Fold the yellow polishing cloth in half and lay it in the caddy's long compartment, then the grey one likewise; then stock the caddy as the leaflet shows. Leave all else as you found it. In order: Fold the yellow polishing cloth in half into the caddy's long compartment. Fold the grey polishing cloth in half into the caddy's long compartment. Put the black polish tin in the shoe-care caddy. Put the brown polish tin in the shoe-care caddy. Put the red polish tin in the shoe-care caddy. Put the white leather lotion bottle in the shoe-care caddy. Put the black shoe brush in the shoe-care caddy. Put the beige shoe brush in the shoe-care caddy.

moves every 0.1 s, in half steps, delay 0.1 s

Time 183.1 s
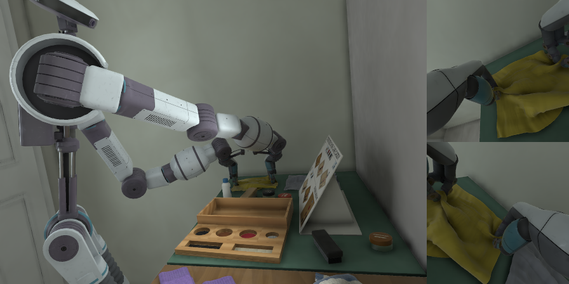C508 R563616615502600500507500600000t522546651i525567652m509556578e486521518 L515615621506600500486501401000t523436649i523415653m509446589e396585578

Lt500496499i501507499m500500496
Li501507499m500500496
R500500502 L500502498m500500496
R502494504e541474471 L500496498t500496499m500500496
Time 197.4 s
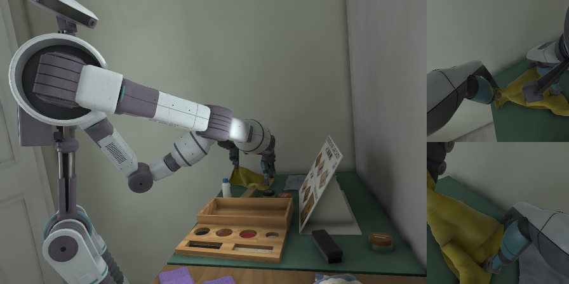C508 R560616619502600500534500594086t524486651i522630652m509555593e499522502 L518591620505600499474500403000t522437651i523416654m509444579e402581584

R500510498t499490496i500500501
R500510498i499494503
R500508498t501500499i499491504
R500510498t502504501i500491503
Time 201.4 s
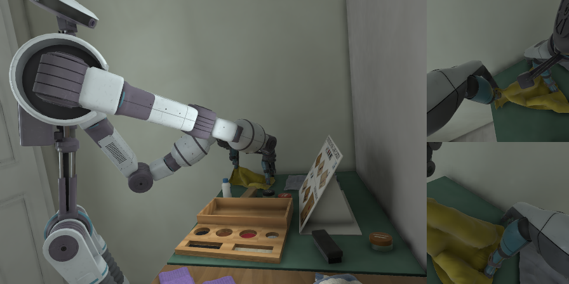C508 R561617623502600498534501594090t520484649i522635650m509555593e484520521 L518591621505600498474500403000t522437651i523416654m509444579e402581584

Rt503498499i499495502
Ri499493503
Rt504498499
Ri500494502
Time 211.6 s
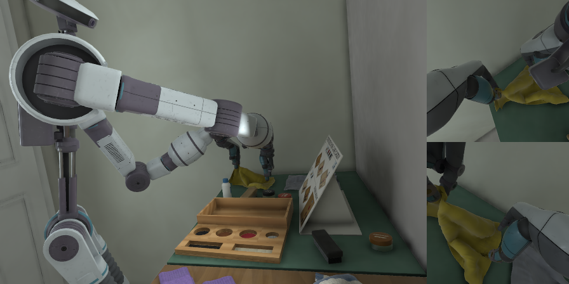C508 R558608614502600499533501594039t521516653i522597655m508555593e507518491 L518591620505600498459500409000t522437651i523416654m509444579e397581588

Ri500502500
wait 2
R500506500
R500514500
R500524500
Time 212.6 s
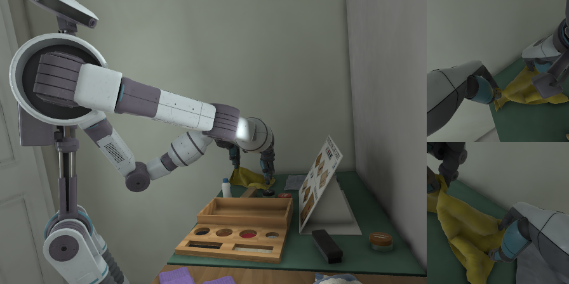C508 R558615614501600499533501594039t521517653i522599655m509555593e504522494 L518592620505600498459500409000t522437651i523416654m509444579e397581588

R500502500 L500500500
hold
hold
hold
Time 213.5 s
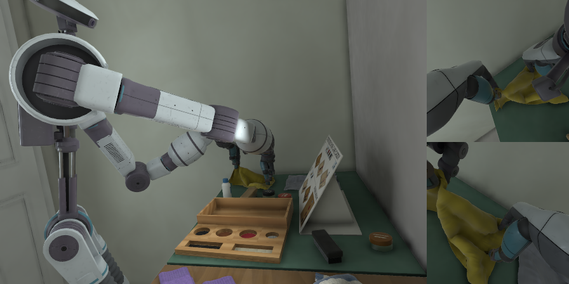C508 R558615614502600499533500594040t521517653i522599655m509555593e503522494 L518591620505600498459500409000t522437651i523416654m509444579e397581588

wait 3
Rt501502500i500498500
Rt500505500i500495500
Rt500509500i500491500
Rt500512500i501488500
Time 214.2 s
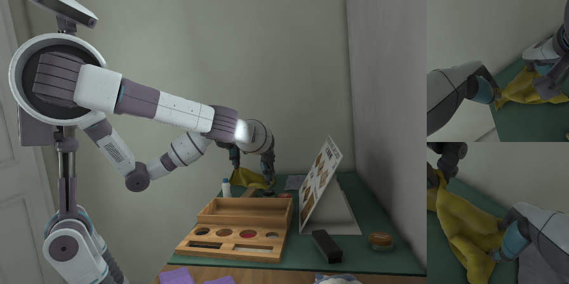C508 R558615614502600499533500594039t521517653i521599655m509555593e503522494 L518592620505600498459500409000t522437651i523416654m509444579e397581588

Rt501500500i502488500
Ri502487500
R500508498i502487500
Ri502486500
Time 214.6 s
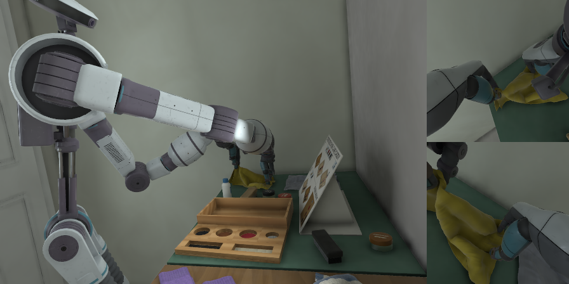C508 R558615615502600499533500594033t521519654i522589655m509555593e503522494 L518592620505600498459500409000t522437651i523416654m509444579e397581588

Rt500507499i501491498
Rt501519497i503482495m500500496
Rt502526495i504476492
Rt501519497i503483495
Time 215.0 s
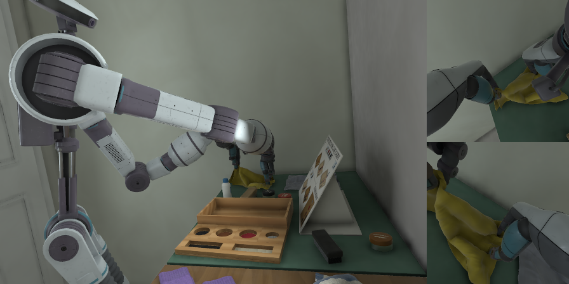C508 R558615614502600499533500594020t522525653i524576653m509555591e503522494 L518592620505600498459500409000t522437651i523416654m509444579e397581588

Rt501511499i501494499m500500496
Rt500505500m500500496
Ri500500501m500500496
Rt500504500i500498501m500500496
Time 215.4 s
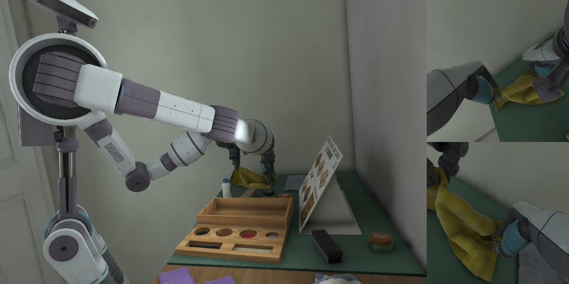C508 R558616614502600499533501594000t523539651i526565651m509555586e503522494 L518591620505600498459500409000t522437651i523416654m509444579e397581588

Ri500497500m500500496
Rt500505499i500497500m500500496
R502496500t500506499i500496500m500500496 L500500500
R504484500502498500500m500501497 L500496500
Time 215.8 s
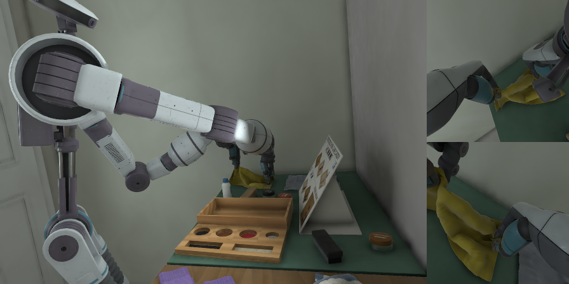C508 R558616614502600499533501594000t522540651i526563651m509555582e503522494 L518591620505600498459500409000t522437651i523416654m509444579e397581588

R508466497 L500490500500496502500
R509450495500498500500t500506499i501495499 L498486498500494502500
R509440493500496500500 L494484499500494500500
R507436493500492500500t500507499 L490480499500492500500
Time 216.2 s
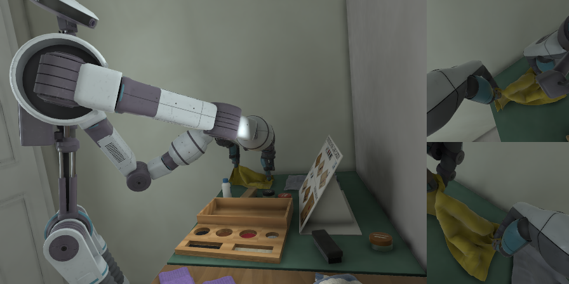C508 R559609614502600499532500595000t522542652i526562653m509556579e506519491 L518589620505600498462500408000t522437651i523416654m509444579e399580588

R507430493498490502500i501494498e526464479 L486478502500490500500
R505424493500490502500t501508498i501493498e524458481 L488472501500490500500
R505428491500490500500t500508498e522462479 L486474502500490500500
R505426491500490500500t500509498 L486472502500490500500
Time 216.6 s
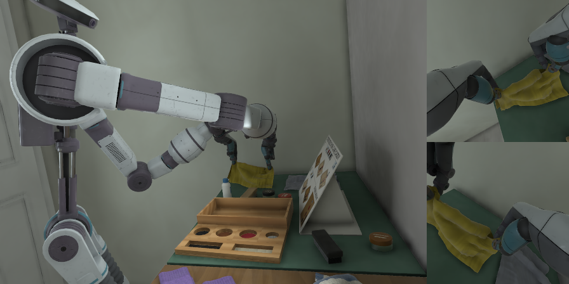C508 R561592612502600499525500597000t522542652i526562653m509556579e513509485 L515583620505600499469500405000t522437651i523416654m509444579e400580587

R501444492498490502500i501492498 L488482499498492502500
R503460496 L494484501500494502500
R504476500500496502500t500511497i501491497 L498492500500496500500
L498500500
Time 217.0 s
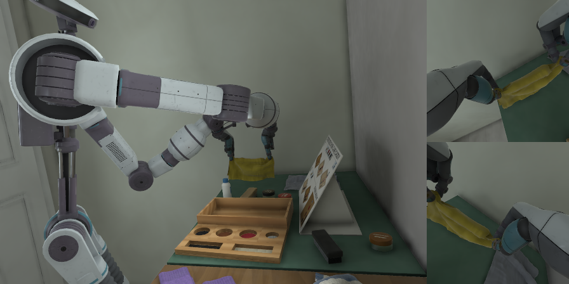C508 R562580611502600499519500598000t522541653i526561654m509556579e515505483 L513579621505600499474500403000t522437651i523416654m509444579e402580587

R500502500500500500500t501512497
hold
R500498500
Ri502491497
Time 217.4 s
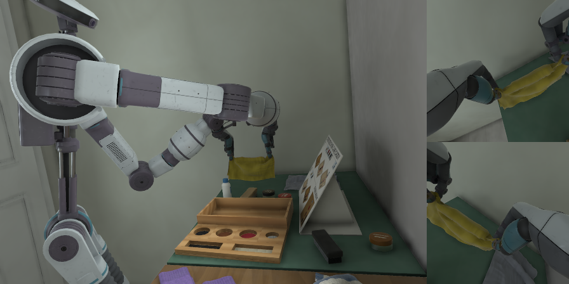C508 R562580611502600499519500598000t522542653i526561654m509556579e515506483 L513579621506600498474500403000t522437651i523416654m509444579e402580587

hold
hold
Rt501513496i501490496
Rt501514496i501489495
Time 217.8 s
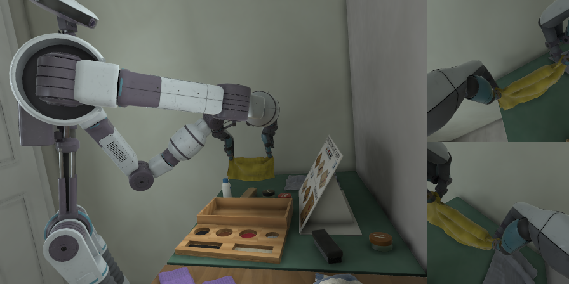C508 R562580611502600499519500598000t522542653i526561654m509556579e515506482 L513579621505600498474500403000t522437651i523416654m509444579e402580587

Ri501489496
hold
hold
Rt501515496
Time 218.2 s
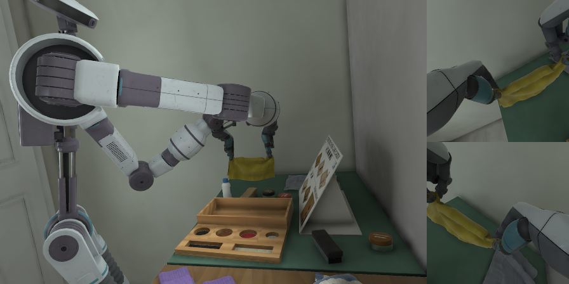C508 R562580611502600499519500598000t521541653i526560654m509556579e515506483 L513579621505600498474500403000t522437651i523416654m509444579e402580587

hold
Ri502489496
hold
hold
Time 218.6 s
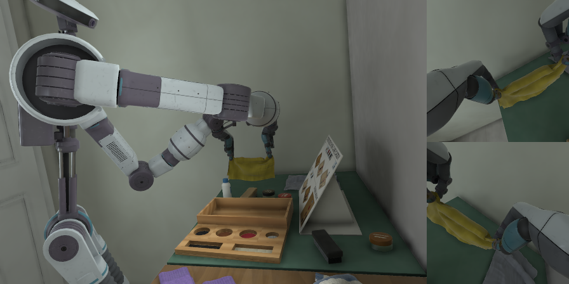C508 R562580611502600499519500598000t521542653i526561654m509556579e515506483 L513579621505600498474500403000t522437651i523416654m509444579e402580587

hold
hold
hold
hold
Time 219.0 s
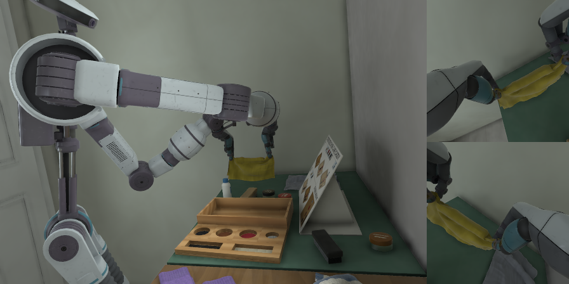C508 R562580611502600499519500598000t521542653i526561654m509556579e515506483 L513579621505600498474500403000t522437651i523416654m509444579e402580587

hold
hold
R502488500 L498488500
R502472496 L496472497
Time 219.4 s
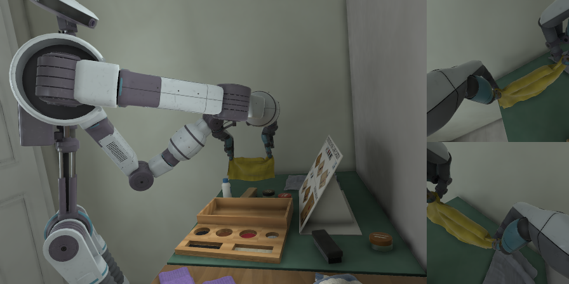C508 R562580611502600499519500598000t521542653i526561654m509556579e515505482 L512579621505600498474500403000t522437651i523416654m509444579e402580587

R501452478500502500500 L492454483500504500500
R500446452e529464438 L489446461500506500500e513492505
R499452422500504502500e535466409 L490452433500508498500e511500493
R492466402500504502500e531476389 L491464412500510498500e510508479
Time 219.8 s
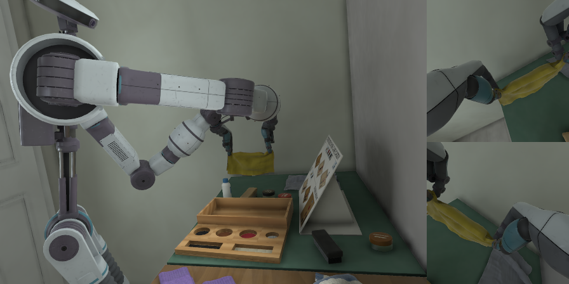C508 R562570604502600499520500598000t521542653i526561654m509556579e520498470 L511569615506600498471500404000t522437651i523416654m509444579e404579587

R489482393500504504500e526488382 L490480404498512498500e504514469
R491484392500506504500e518488383 L491484406498514496500e502514469
R489492393500506504500e510490386 L491492406498514496500e496514468
R487500393498506504500 L489500409498516496500
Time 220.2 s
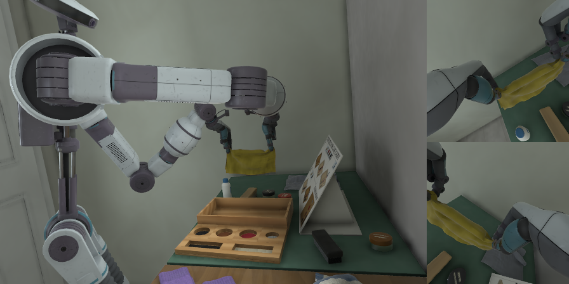C508 R560566584501600500524500597000t521542653i526561654m509556579e524496450 L509565597509600497464500407000t522437651i523416654m509444579e404581582

R487502393498506504500 L489502409498518496500
R487506391498506504500 L491502406496518497500
R489508391500506504500e487496393 L491504406496516497500
R489508393500506504500e484492397 L491506408498516496500
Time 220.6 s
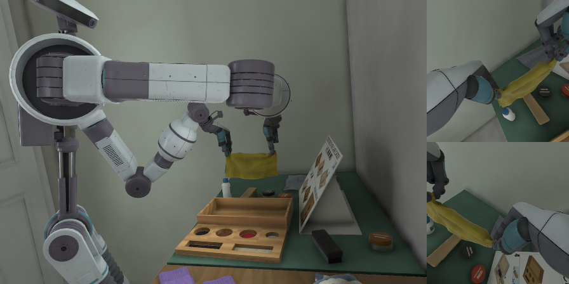C508 R557566559500600500529500596000t521542653i526561654m509556579e523495421 L507565574512599494451500413000t522437651i523416654m509444579e402586572

R486518399498506504500 L487518413498516498500
R483534407498506504500 L484532419496514498500e470516471
R482550422500504502500 L484548431496510498500
R484560435 L485560441498506498500
